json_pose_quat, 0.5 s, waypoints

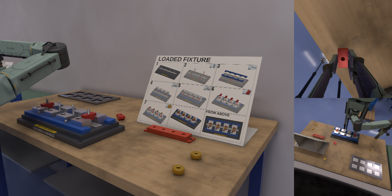R 413 428 934, 0 0 -100, 91 -41 0, 24. Base. Camera 82 -832 1164, 72 66 -22, 67 -74 -2
{"arm": {"position": [0.413, 0.428, 0.934], "rotation": [0.002, 0.839, 0.545, 0.001], "gripper": 0.024}, "base": [0.000, 0.000, 0.000]}

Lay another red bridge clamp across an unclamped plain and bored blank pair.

{"arm": {"position": [0.456, 0.251, 0.974], "rotation": [0.000, 0.943, 0.331, 0.000], "gripper": 0.000}}
